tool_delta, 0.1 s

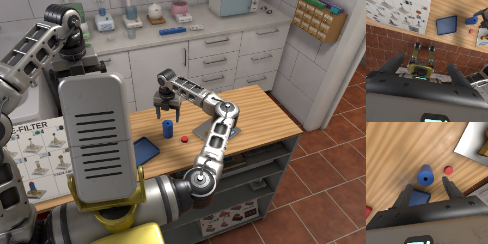R -59 816 897, 0 100 -1, 97 0 -23, 75. L -273 467 616, 0 100 0, 94 0 35, 110. Base. Camera 931, 1 68 73, 100 -1 0

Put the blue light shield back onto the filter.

R499498509500500500500 L500500500 B500500500
